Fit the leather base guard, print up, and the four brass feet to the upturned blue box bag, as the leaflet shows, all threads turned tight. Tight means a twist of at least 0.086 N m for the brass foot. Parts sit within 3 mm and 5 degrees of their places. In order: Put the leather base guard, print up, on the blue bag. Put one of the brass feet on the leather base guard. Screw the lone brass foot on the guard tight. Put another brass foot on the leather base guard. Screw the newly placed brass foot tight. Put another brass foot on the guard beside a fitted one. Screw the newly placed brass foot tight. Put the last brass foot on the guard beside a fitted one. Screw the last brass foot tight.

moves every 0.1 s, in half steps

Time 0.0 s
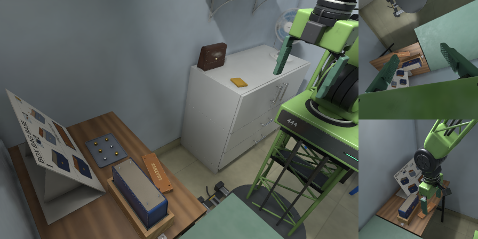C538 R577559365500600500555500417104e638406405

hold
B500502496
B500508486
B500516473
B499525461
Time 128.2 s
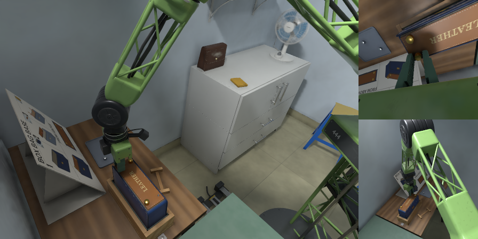C538 R468649365500600500561500421021e532489369

R500500500500418500500
R500500500500420500500
R500500500500420500500
R500500500500420500500
R500500500500420500500
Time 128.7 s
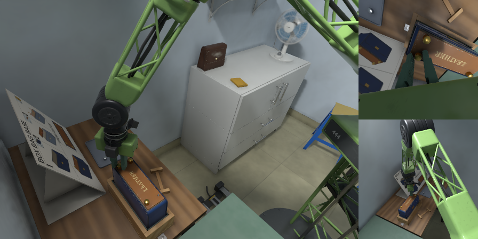C538 R468649365500600500599500487021e532489369

R500500500500420500500
R500500500500420500500
R500500500500420500500
R500500500500420500500
R500500500500420500500
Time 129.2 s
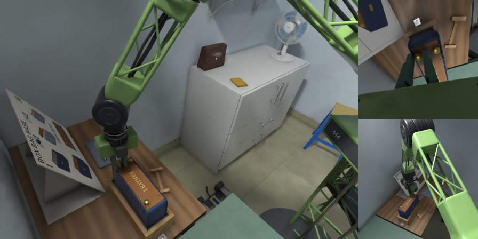C538 R468649365500600500580500560021e532489369

R500500500500420500500
R500500500500420500500
R500500500500420500500
R500502500500436500479
R500500500500468500500
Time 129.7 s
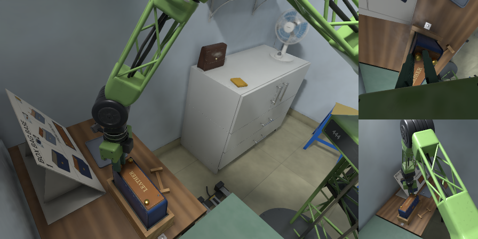C538 R468649365500600500519500598021e532489369

R500500500500490500500
hold
hold
hold
hold
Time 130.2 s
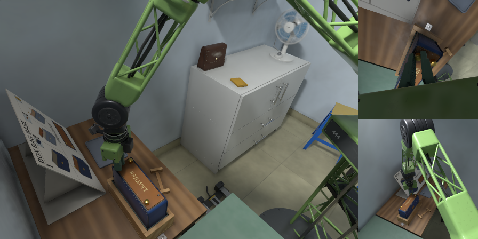C538 R468649365500600500515500599014e532489369

R500498500500536500500
R500498500500570500500
R500498500500580500500
R500498500500580500500
R500498500500580500500
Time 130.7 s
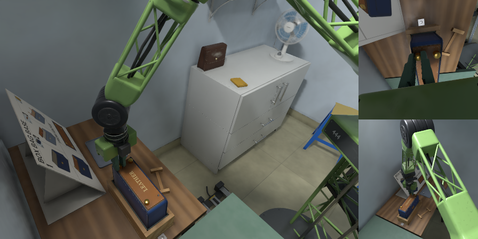C538 R468649365500600500572500569014e532490369

R500498500500580500500
R500498500500580500500
R500498500500582500500
R500498500500582500500
R500498500500580500500
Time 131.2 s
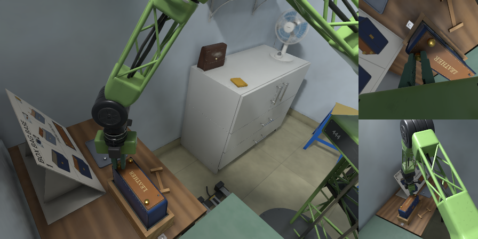C538 R468649365500600500600500498014e532490369

R500498500500580502500
R500498500500580502500
R500498500500580500500
R500498500500582500500
R500498500500582500500
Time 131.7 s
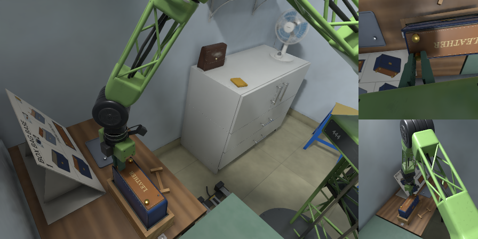C538 R468649365500600500570500428013e532489369

R500498500500580500500
R500498500500580500500
R500498500500580500500
R500498500498580500500
R500498500500582500500
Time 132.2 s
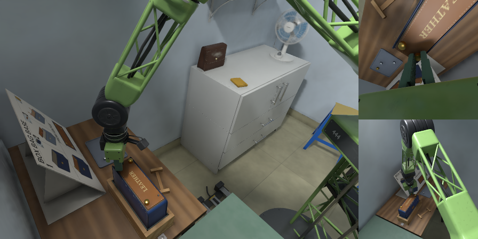C538 R468649365500600500499500400013e532490369

R500498500500582500500
R500498500500580500500
R502498500500580500500
R500498500500580500500
R500498500500580500500
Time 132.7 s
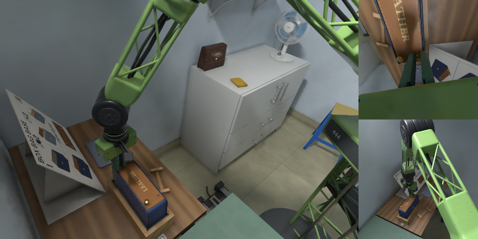C538 R468649365500600500429500429013e532490369

R500498500500580502500
R500498500500580502500
R500498500500578500500
R500498500500576500500
R500498500500578500500
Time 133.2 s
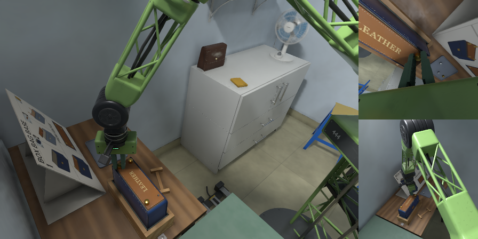C538 R468649365500600500400500498013e532489369

R500498500498578500500
R500498500500578500500
R500498500500578500500
R500498500500578500500
R500498500500580500500
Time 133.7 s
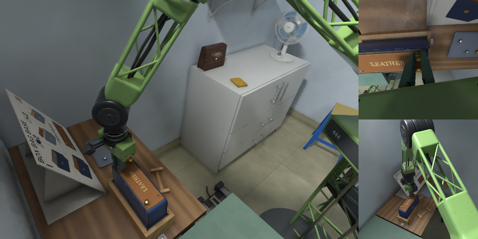C538 R468649365500600500426500567013e532490369

R500498500500582500500
R500498500500580500500
R500498500500570500510
R500498500500540500507
hold
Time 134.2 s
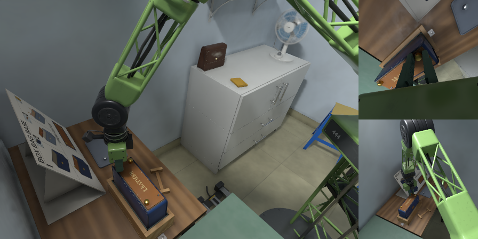C538 R468649365500600500474500597021e532489369

hold
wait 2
R502500500500466500500
R502500500500430500500
R500500500500420500500
R500500500500420500500
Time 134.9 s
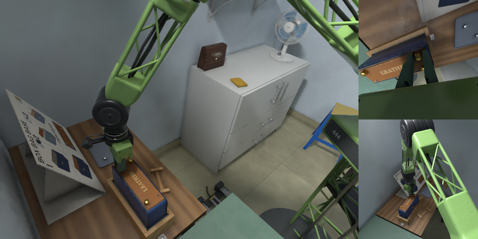C538 R468649365500600500437500577021e532489369

R500500500500420500500
R500500500500420500500
R500500500500420500500
R500500500500418500500
R500500500500418500500
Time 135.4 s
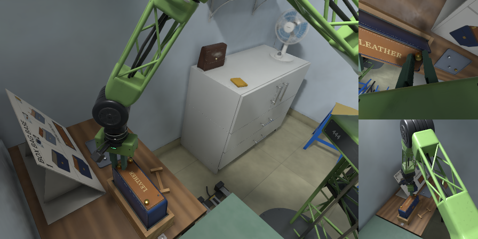C538 R468649365500600500401500510021e532489369

R500500500500420500500
R500500500500420500500
R500500500500420500500
R500500500500420500500
R500500500500420500500
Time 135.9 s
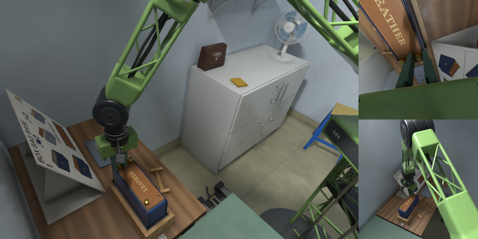C538 R468649365500600500422500438021e532489369

R500500500500420500500
R500500500500420500500
R500500500500420500500
R500500500500420500500
R500500500500420500500
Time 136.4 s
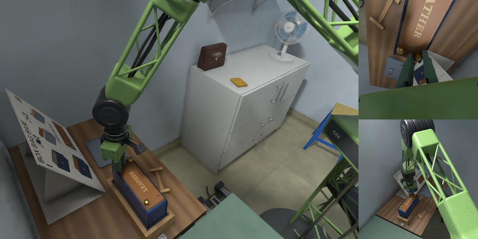C538 R468649365500600500488500401021e532489369

R500500500500418500500
R500500500502418500500
R500500500502420500500
R500500500500420500500
R500500500500420500500
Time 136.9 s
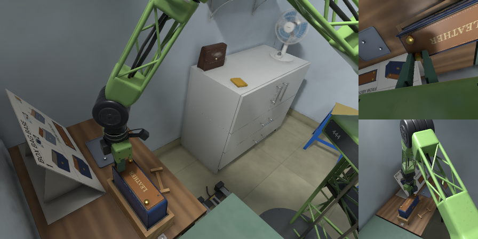C538 R468649365500600500562500421021e532489369

R500500500500420500500
R500500500500420500500
R500500500500420500500
R500500500500420500500
R500500500500420500500
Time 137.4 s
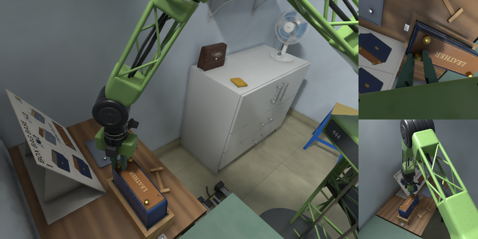C538 R468649365500600500599500487021e532489369

R500500500500420500500
R500500500500420500500
R500500500500418500500
R500500500502418500500
R500500500502420500500
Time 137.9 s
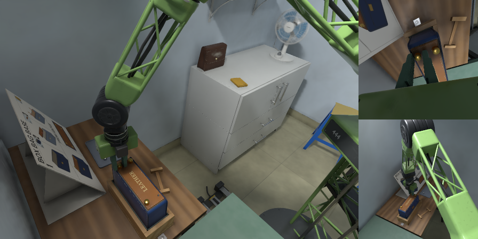C538 R468649365500600500579500561021e532489369

R500500500500420500500
R500500502500420500500
R500500500500420500500
R500500498500438500479
R500500500500468500500
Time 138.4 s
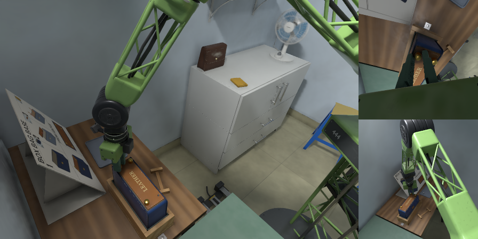C538 R468649365500600500520500598018e532489369

R500500500500490500500
hold
hold
hold
hold
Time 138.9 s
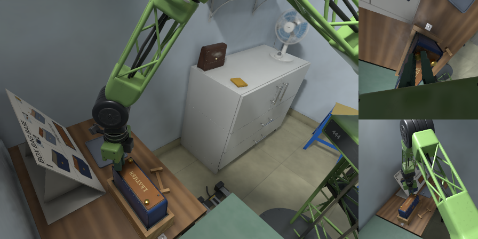C538 R468649365500600500515500599014e532489369

R500500502500534500500
R500500502500568500500
R500500500500580500500
R500500500500582500500
R500500500500582500500
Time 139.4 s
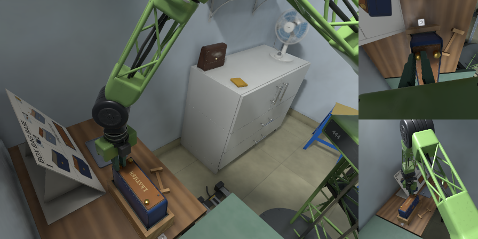C538 R468649365500600500572500569014e532489369

R500500502500580500500
R500500502500580500500
R500500502500582500500
R500500502500580500500
R500500502500580500500
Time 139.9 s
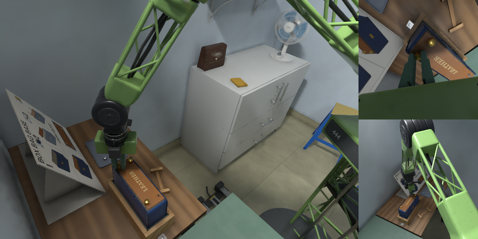C538 R468649365500600500600500499014e532490369

R502500502500582500500
R502500502500580500500
R500500500500580500500
R500500500500582500500
R500500502500580500500
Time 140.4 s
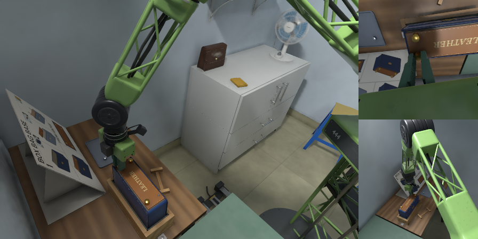C538 R468649365500600500570500429014e532489369

R502500502500580500500
R500500500500580500500
R500500500500580500500
R502500500500582500500
R502500500500582500500
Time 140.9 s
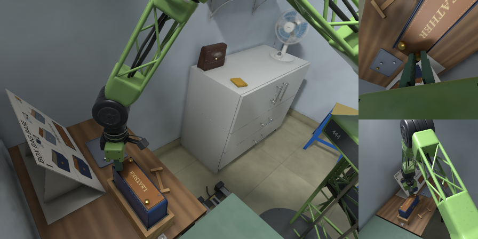C538 R468649365500600500499500400014e532489369

R502500500500580500500
R500500500500580500500
R500500500500580500500
R500500500500580500500
R502500500500580500500
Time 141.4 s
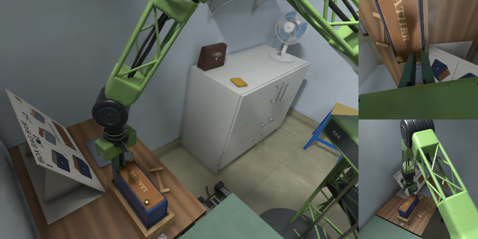C538 R468649365500600500430500429014e532489369

R502500500500582500500
R500500500500582500500
R500500500500580500500
R500500500500578500500
R500500500500578500500
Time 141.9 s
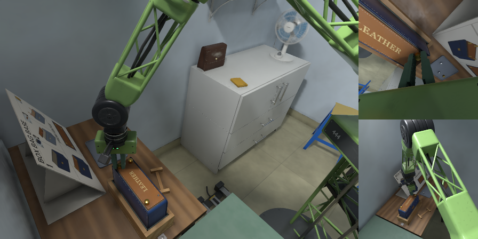C538 R468649365500600500400500498014e532490369

R500500500500578500500
R500500500500576502500
R500500500500576502500
R500500500500578500500
R500500500500578500500
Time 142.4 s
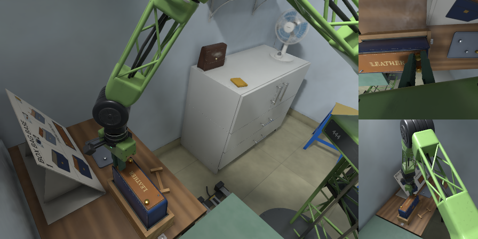C538 R468649365500600500426500567014e532489369

R500500500500578500500
R500500500500580500500
R500500500500570500510
R500500500500540500507
hold
